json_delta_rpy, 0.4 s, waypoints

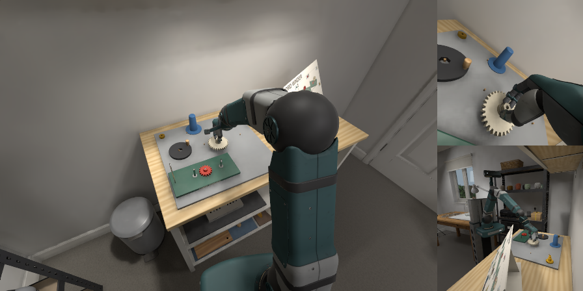R 626 96 62, 0 0 -100, 99 14 0, 13, tips 15 33 124, 24 61 125, 7 61 125. Base. Camera 21 164 630, 70 -8 -71, -11 -99 0

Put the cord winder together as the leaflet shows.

{"arm": {"position": {"x": -60.0, "y": 1.3, "z": 55.1}, "rotation": {"roll": 0.2, "pitch": -0.1, "yaw": 0.4}, "grip": 0.00, "thumb": {"thumb_x": 1.0, "thumb_y": 11.0, "thumb_z": -3.0}, "index": {"index_x": -1.0, "index_y": -6.0, "index_z": -1.0}, "middle": {"middle_x": -0.2, "middle_y": -3.5, "middle_z": -1.2}}, "base": {"forward": 0.4, "left": 0.0, "turn_left": 0.0}}
